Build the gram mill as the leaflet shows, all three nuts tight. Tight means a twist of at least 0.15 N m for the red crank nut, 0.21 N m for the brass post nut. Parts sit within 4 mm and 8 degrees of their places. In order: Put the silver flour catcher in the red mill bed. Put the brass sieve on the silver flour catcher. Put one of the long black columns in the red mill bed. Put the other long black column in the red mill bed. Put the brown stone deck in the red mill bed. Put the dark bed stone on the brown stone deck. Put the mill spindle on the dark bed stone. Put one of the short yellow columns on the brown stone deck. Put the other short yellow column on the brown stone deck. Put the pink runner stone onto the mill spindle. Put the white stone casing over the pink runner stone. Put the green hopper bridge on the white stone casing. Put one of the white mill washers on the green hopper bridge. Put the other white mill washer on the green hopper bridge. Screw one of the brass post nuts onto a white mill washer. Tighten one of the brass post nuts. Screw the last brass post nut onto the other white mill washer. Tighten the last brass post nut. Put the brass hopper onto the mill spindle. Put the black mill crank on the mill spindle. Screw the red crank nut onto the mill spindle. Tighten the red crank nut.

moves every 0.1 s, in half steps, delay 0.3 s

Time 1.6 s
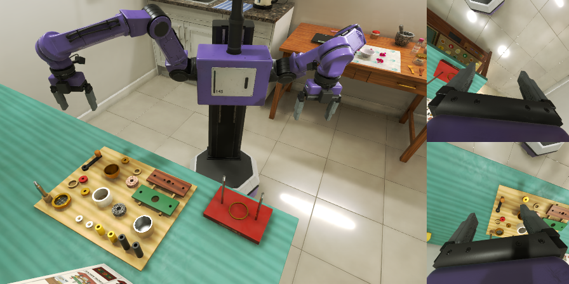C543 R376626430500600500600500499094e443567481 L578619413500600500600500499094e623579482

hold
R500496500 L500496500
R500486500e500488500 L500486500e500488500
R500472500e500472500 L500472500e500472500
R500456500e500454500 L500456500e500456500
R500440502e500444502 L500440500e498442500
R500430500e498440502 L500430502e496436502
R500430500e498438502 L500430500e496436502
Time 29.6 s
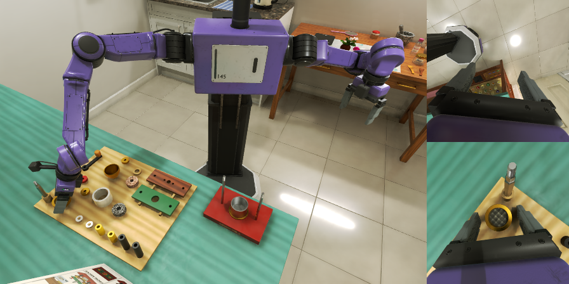C543 R365677367453587482464500593080e395577442 L621623423500600500550500413094e650606492

R500500500500500500490
R500500500500500500490
R500500500500500500490
hold
hold
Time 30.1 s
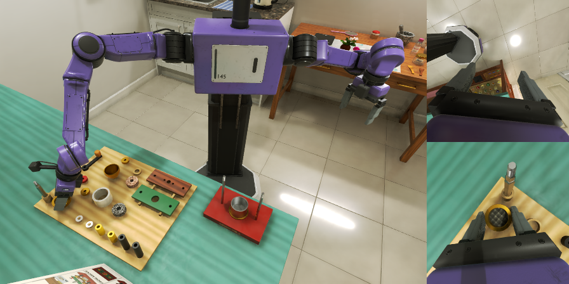C543 R365677367453587482464500593057e395577442 L621623423500600500550500413094e650606492

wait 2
R514478500500498500500
R530458499500496500500
R566438495500492500500
R598430494500488500500e496464522
R628432491500484500500e504460512
R642436491500480500500e510460504
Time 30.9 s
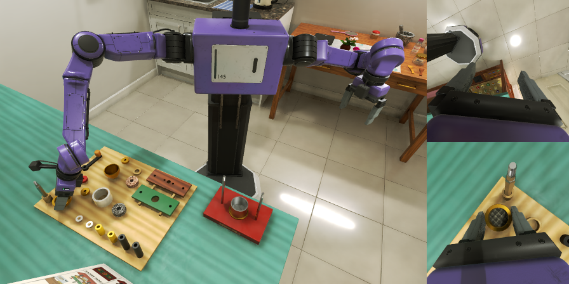C543 R367674366453587482463500593057e395575444 L621622423500600500550500413094e650606492

R650442491500480500500e520456490
R654444491500480500500e528454479
R656448491500480500500e535454469
R658448490500480500500e541456463
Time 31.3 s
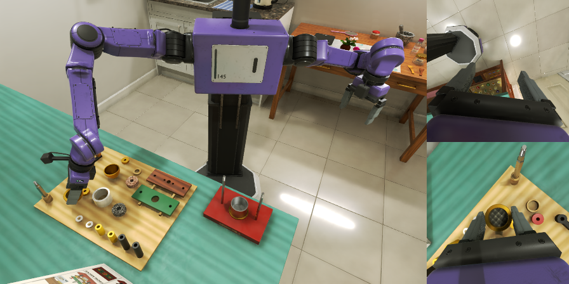C543 R385664365455586478456500590057e396569446 L621623423500600500550500413094e650606492

R658452490502478500500
R658452490502478500500
R656452491502478500500e561454455
R656452491500480498500e567456454
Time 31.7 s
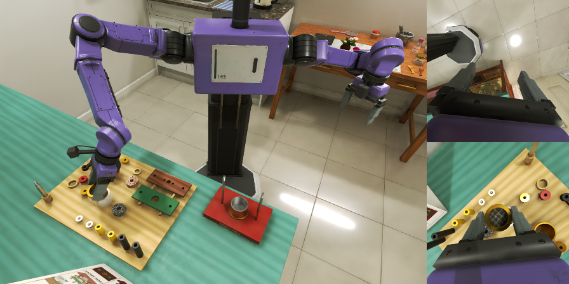C543 R408656364457586473447500585057e401562441 L621623423500600500550500413094e650606492

R658452490500480498500e569460454
R656452491500480498500e575460456
R658452490500478500500e581464456
R656452491500478500500e585466460
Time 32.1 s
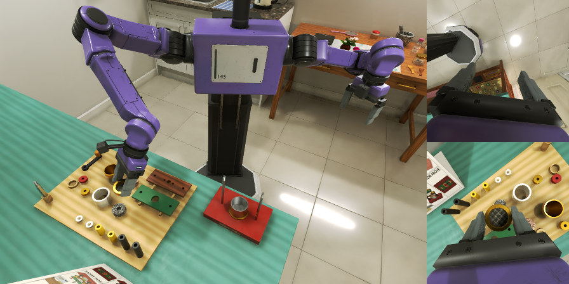C543 R431649362460586469438500579057e411555434 L621623423500600500550500413094e650606492

R658452490500478500500e587470462
R658452490500480498500e589474464
R658452490500478500500e591478466
R658452490500478498500e593482470
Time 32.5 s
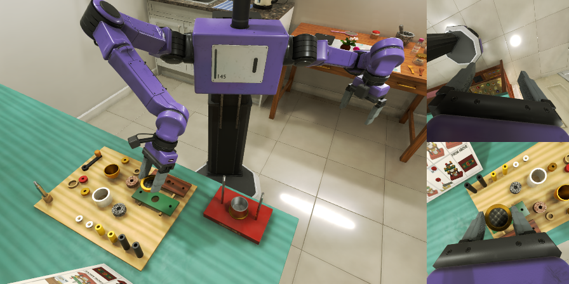C543 R454642360464586465430500572057e423550428 L621623423500600500550500413094e650606492

R658454492500478500500e595486472
R658456492500478498500e597492476
R660460492500480498500e601498476
R660468490500478498500e604506478
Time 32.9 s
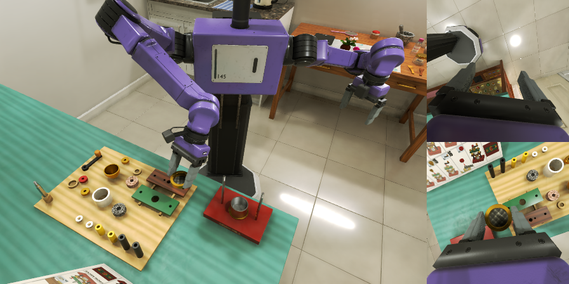C543 R477635359468586461423500564057e437547423 L621623423500600500550500413094e650606492

R658488490500478500500e605518476
R648516493500480500500e603534472
R610562494
R566606497500490498500
